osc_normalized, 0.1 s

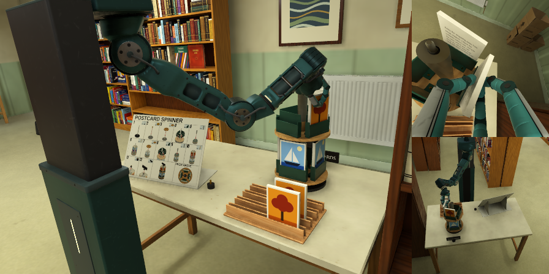R 641 -301 1073, 70 -15 -70, -26 -97 -5, 5, tips 0 -18 153, 6 3 151, -6 4 149. Base. Camera -429 -679 1333, 71 62 -32, 64 -77 -8

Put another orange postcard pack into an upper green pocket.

[0.008, -0.003, 0.001, -0.005, 0.001, 0.033, 1.00, 0.000, 0.000, 0.000, 0.000, 0.000, 0.000, 0.000, 0.000, 0.000, 0.000, 0.000, 0.000]
